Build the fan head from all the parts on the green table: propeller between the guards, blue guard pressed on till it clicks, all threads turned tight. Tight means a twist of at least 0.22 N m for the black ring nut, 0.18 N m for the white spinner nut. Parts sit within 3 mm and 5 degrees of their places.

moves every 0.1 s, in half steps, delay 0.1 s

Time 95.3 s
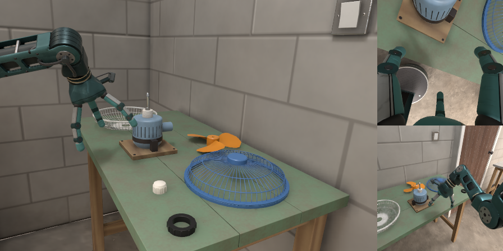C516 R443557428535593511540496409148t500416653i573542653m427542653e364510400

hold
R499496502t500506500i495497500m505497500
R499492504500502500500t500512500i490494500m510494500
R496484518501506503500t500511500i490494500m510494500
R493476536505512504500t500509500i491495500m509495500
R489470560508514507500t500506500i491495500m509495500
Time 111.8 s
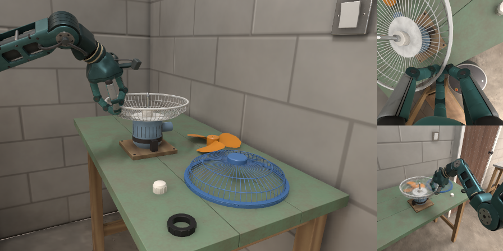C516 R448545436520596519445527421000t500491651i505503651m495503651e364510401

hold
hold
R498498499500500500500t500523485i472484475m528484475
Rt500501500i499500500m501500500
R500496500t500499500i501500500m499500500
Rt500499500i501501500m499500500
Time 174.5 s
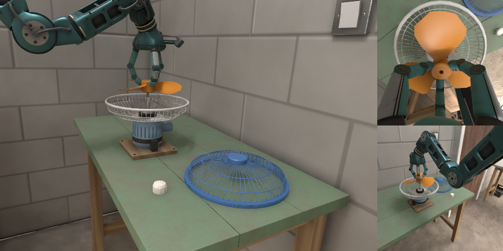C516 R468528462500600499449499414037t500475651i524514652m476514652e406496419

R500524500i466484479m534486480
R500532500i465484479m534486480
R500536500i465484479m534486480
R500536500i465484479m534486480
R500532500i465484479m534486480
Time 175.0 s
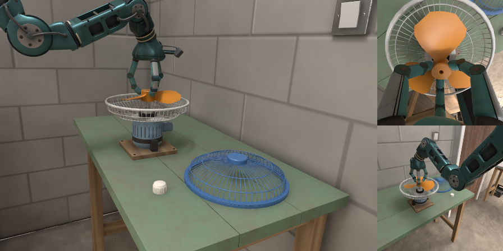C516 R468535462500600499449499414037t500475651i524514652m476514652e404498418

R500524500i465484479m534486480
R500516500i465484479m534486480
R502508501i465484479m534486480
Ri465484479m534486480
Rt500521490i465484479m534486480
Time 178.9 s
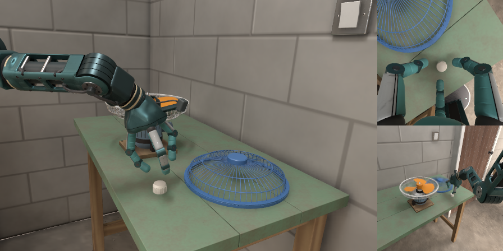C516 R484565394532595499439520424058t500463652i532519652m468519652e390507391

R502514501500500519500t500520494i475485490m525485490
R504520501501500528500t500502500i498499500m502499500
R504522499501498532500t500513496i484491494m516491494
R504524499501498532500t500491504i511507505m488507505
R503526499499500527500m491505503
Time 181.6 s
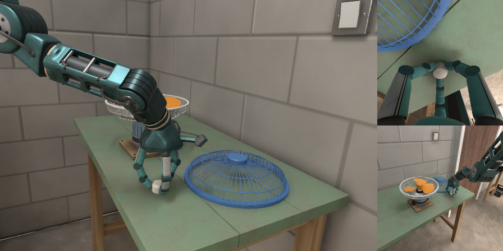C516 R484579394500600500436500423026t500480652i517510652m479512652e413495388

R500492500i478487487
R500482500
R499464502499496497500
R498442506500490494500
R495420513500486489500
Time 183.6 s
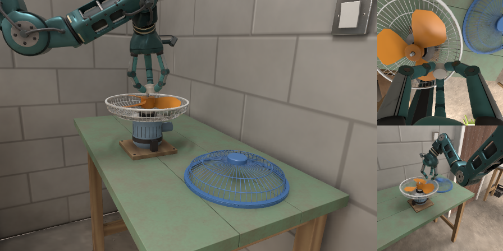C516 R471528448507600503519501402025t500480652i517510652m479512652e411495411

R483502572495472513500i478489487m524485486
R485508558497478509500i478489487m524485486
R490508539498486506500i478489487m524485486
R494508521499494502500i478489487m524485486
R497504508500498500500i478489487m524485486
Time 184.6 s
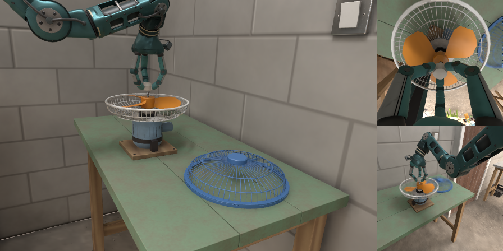C516 R467529462500600500536500407025t500480652i517510652m479512652e416489420

R504502499501500503500i478489487m524485486
R504506499i478489487m524485486
R504508499501500503500i478489487m524485485
R502510501501500503500i478490487m524485485
R502510501i478490487m524485485
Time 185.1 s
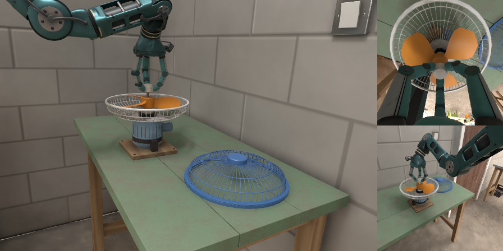C516 R468531462498600500536501407025t500480652i517510652m479512652e417488419

R500512500t499518491i478490487m524485486
R500514500t499518491i478490488m523485486
R500514500t499518491i478490488m523485486
R502510501t499518491i478490488m523485486
R502504501t499518491i478490488m523485486
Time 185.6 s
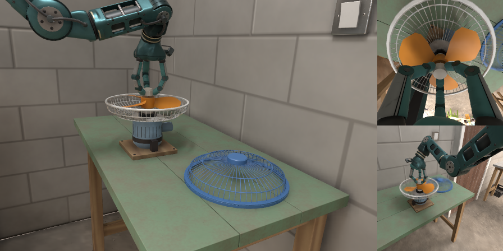C516 R468534462497600500536501407025t500480652i516509652m479512652e416488419

Rt499518491i478490488m523485486
Rt499518491i478490488m523485486
Rt499518491i478490488m523485486
R502504501500506500500t499518491i478490488m523485486
R503504499498542499500t499518491i478491488m523485486
R503504499497580497500t499518491i478491488m523484486
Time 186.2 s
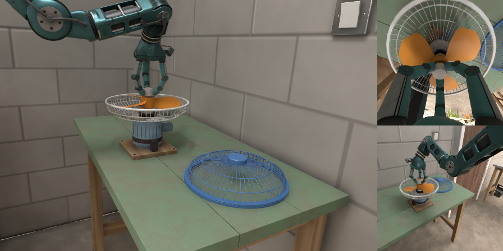C516 R468534462498600501532501405025t500480652i516509652m479512652e415490419

R501504498499600497500t499518491i478491488m523484486
R501504498499602497500t499518491i478491488m523484486
R501504498499602497500t499518491i478491488m523484486
R501504498499598497500t499518491i478491488m523484486
R503504499501564498500t499518491i478491488m523484486
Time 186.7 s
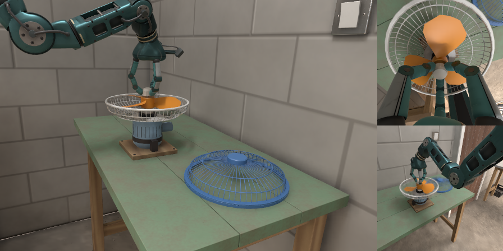C516 R468534462499600500447500415025t500480652i516509652m479512652e403498418

Rt499518491i478491488m523484486
Rt499518491i478491488m523484486
Rt499518491i478491488m523484486
Rt499514494i483493492m518488490
R502502501t500505498i494498497m506496497
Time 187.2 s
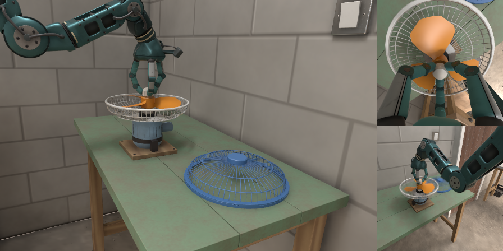C516 R468534461500600501432500426025t500480652i517510652m479512652e402499418

R502498501t500499500i501500500m500500501
R500492500t500499500m499500500
R500484500t500498500i501501500m499501500
R497474501t500498499i501501499m499501499
R496470501t500494500i506503500m496502500
R496480501
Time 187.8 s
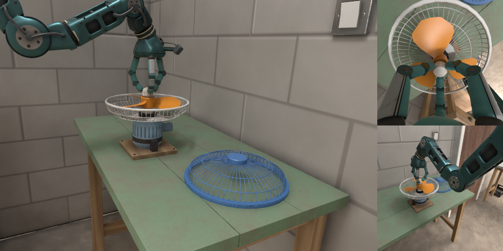C516 R468530462500600500432500427031t500477652i519511652m477513652e403498419

Rt500495501m498501501
Rm501500500
Ri501501500
R500500500500492500500t500503500i498499500m503499500
R498500499499452502500t500509500i493496500m507496500
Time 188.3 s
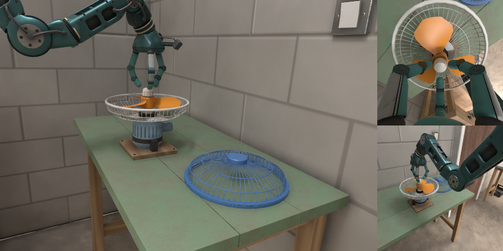C516 R468528462500600500433500426041t500472653i524514652m475515652e403498419

R499500497499408502500t500512500i490494500m510494500
R503500499500384500500t500505498i494497498m506496498
R502502501502380501500t500520490i476486485m525486485
R502500501502380501500t500502500i498499500m503498500
R502500501502388501500t500510496i488493494m512493494
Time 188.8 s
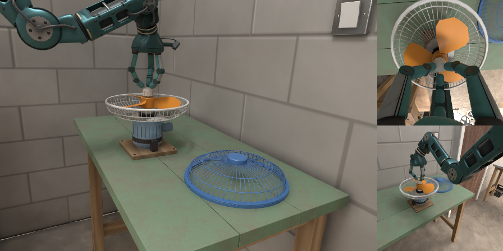C516 R467529461500600499513500401002t500489648i507504646m492505646e414490419

R501506503502426501500t500511494i485492491m514492491
R500514500500478500500t500499501i501501501m499500501
R498512499500542500500t500502500i496498499m504498499
R499508497498594499500t500499501i499499500m502499500
R499510497497620501500t500505497i493496496m507496496
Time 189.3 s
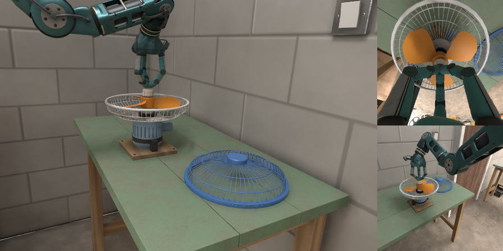C516 R467529462500600500536500407000t500491649i507504648m493504648e414490419

R501510498500626500500t500503499i495497498m505497498
R501510498500626500500t500501501i498499500m502499500
R501508498500618500500t500500501i499499500m501499500
R501502498501576498500t500499501i500500501m500500501
R501496498499524497500t500498501i502501501m499501501
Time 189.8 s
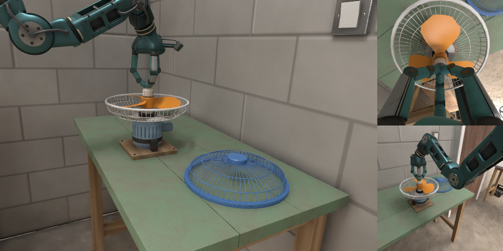C516 R467529462499600500443500418000t500491649i507504648m493504648e405497418

R503496499498460499500t500497502i503502502m498501502
R502496501500408500500m497502502
R503498499502384501500t500495502i506503503m494504503
R503498499503380499500
R502498501503380499500
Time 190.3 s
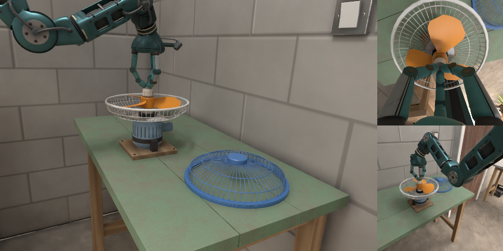C516 R467529461499600499481499402008t500487652i510506651m490506651e409495418

R501500503500386500500
R501508503500426500500
R499514502502478501500
R500512500500542500500
R501510498500594500500
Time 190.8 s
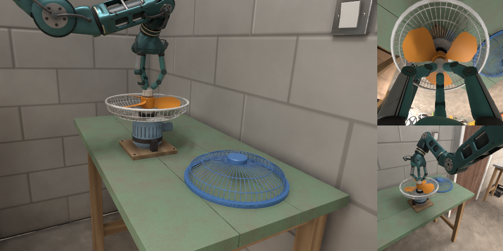C516 R468529462500600500553500415016t500484652i514508652m485508652e418486420

R500510500500620500500
R499510502500626500500
R499510502500626500500
R499508502500618500500
R501500503501576498500
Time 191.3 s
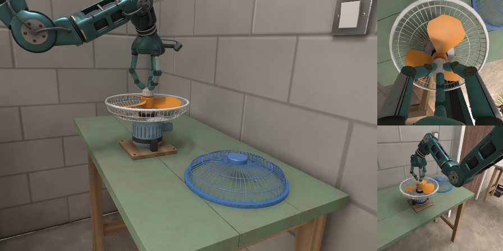C516 R467529461499600500460499408016t500484652i514508652m486508652e406496418

R501494503501522498500
R502494501501458498500
R503496499500410500500
R503498499500386500500
R503498499503380499500
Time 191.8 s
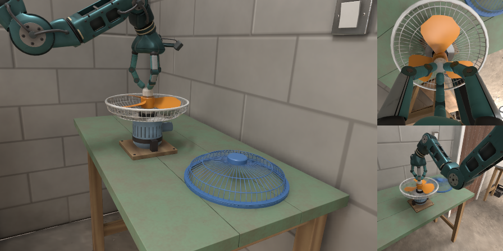C516 R467529461499600499470499405016t500484652i514508652m486508653e409495418

R502498501503380499500
R501500503502386501500
R501508503502426501500
R500514500500478500500
R499512497500542500500
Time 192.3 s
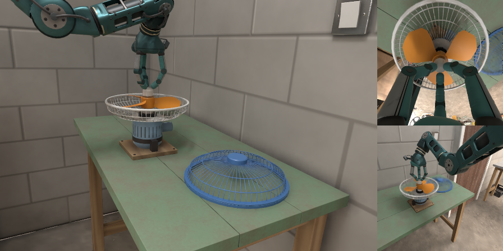C516 R468529462500600500553500415017t500484652i514508652m485508653e418486420

R500510500498594499500
R500510500499620502500
R499510502500626500500
R499510502500626500500
R499508502501618498500
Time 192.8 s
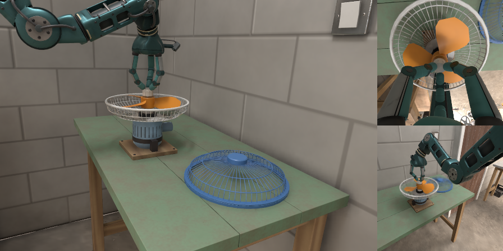C516 R467529461499600499470499404016t500484652i514508652m486508652e406496418

R501500503501576498500
R501494503
R502494501501508498500
hold
hold
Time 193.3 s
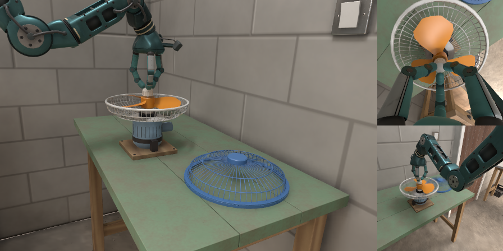C516 R468529462500600500432500427016t500484652i514508652m486508653e403498419

R500498500500500500500
hold
hold
R500500500500452500500
R500500500500402500500
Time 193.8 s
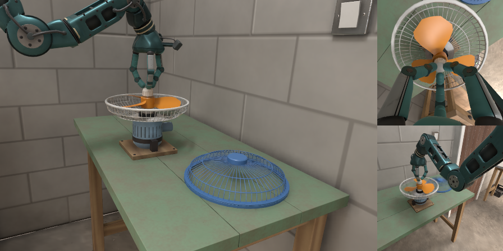C516 R467528462500600500432500427016t500484652i514508652m486508653e403498419

R503498499500380500500
R503500499500380500500
R502500501502380501500
R501500503502388501500
R501506503502426501500
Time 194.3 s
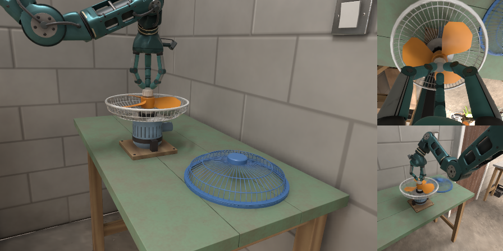C516 R467529461500600500534500406016t500484652i514508652m486508653e417488420

R500514500500476500500
R501512498500542500500
R500510500500594500500
R500510500500620500500
R499510502500626500500
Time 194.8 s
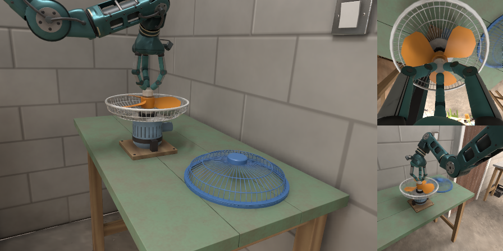C516 R468529461500600500525500403016t500484652i514508652m486508652e414490419

R499510502500626500500
R501508503501618498500
R501500503501576498500
R501494503501524498500m500500501
R502494501500460500500
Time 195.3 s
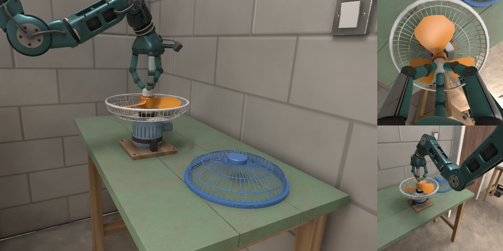C516 R467529462499600500433499426016t500484652i514508652m486508652e403498419

R502496501500408500500
R503496499501384498500
R503498499503380499500
R502500501502380501500
R502500501502386501500
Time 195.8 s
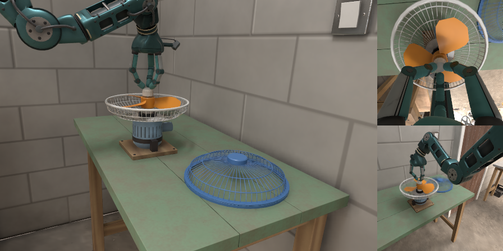C516 R467529461500600499503499400016t500484652i514508652m486508653e411493418

R501506503502426501500
R499514502500478500500
R500512500498542499500m500500499
R500510500500594500500
R499510502500620500500
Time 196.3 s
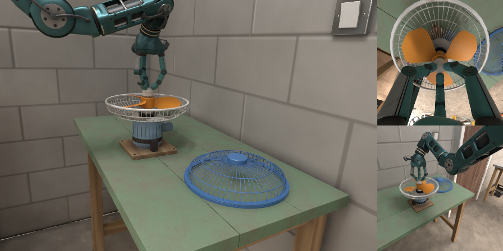C516 R468529461500600499544499410016t500484652i514508652m486508652e417488420

R499510502500624500500
R499510502500626500500m500500501
R499508502501618498500
R501500503501576498500
R501494503501524498500
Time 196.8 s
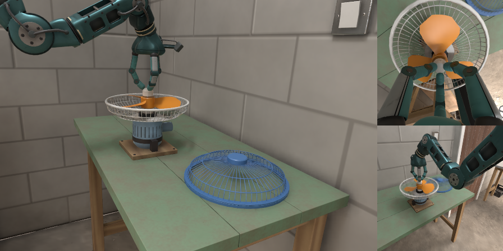C516 R467529461499600500437499422016t500484652i515508652m486508652e404498419

R502494501501460498500
R502496501500408500500
R503498499500384500500
R503498499501380498500
R502498501502380501500
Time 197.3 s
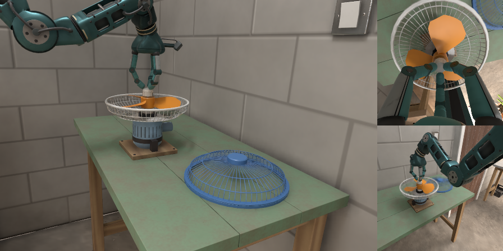C516 R467529462499600499481499402016t500484652i514508652m486508653e409495418

R502500501502388501500
R501508503502428501500
R500514500500478500500
R500510500500542500500
R500510500500594500500
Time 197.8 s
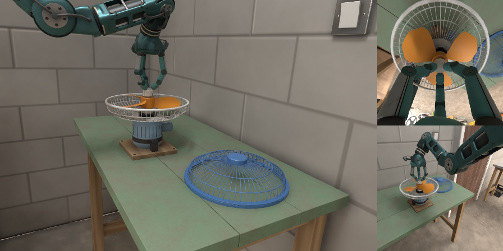C516 R468529462500600500551500414016t500484652i514508652m486508652e417488420

R500510500500620500500
R499510502500626500500
R499510502500626500500
R501508503501618498500
R501500503501576498500
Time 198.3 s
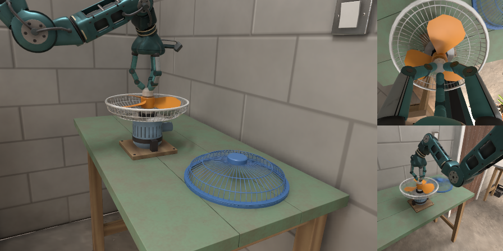C516 R467530461499600500460499408016t500484652i514508652m486508652e407496418

R501494503501530498500
hold
R502496501
hold
hold
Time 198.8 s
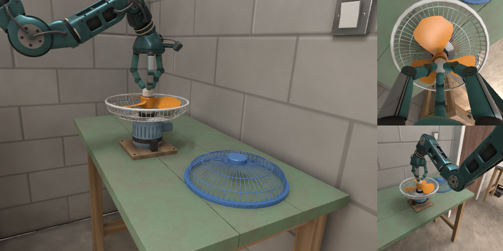C516 R468529462499600500432500427016t500484652i514508652m486508653e403498419

hold
hold
R500500500500452500500
R500500500498404499500
R503498499500382500500
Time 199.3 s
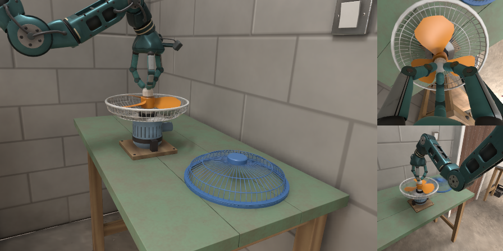C516 R467529462500600499450499413016t500484652i514508652m486508653e406496418

R501498498502380501500
R502498501502378501500
R502502501502386501500
R501508503502426501500
R500514500500478500500
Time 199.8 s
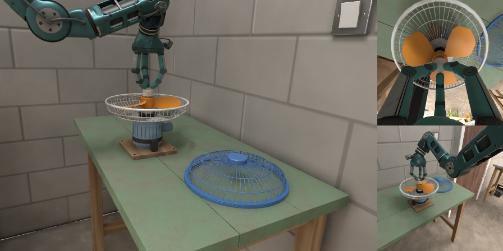C516 R467529462500600500550500413016t500484652i514508652m486508653e418487420

R500510500498542499500
R500510500500594500500
R500508500500620500500
R499508502500626500500
R499508502500626500500
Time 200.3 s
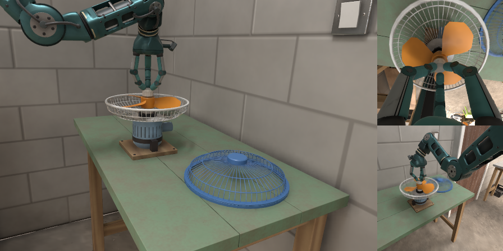C516 R467530461500600499504499400016t500484652i514508652m486508652e412493418

R499506502501618498500
R501500503501576496500
R501494503501524498500
R502494501500460500500
R503494499500408500500
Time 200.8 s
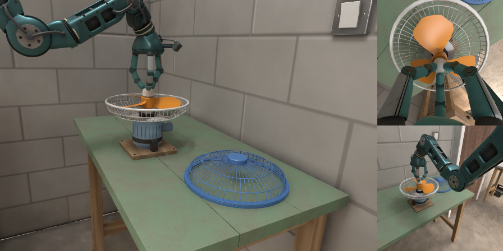C516 R467529462499600499436499423016t500484652i514508652m486508653e404497418

R503498499501384498500
R503498499503380499500
R502500501502380501500
R502500501502388501500
R501506503502426501500
